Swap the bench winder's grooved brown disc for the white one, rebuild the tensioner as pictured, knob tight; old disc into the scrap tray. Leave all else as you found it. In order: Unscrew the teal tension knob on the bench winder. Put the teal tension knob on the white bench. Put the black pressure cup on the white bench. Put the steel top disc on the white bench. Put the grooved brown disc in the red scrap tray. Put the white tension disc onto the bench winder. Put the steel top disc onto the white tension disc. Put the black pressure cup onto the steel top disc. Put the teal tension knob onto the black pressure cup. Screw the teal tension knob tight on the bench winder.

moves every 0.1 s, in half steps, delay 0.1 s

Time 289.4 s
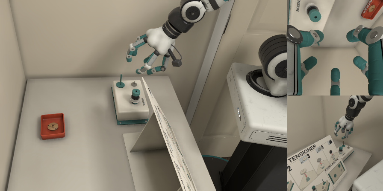C541 R513631441450586505420451534070t500457646i541487646m526534646r475535646l459487646e626517429

hold
hold
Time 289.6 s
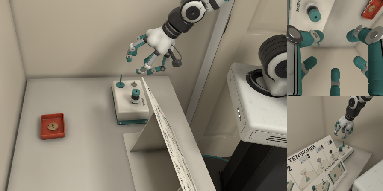C541 R513631441450586505420451534070t500457646i541487646m526534646r475535646l459487646e626517429

done
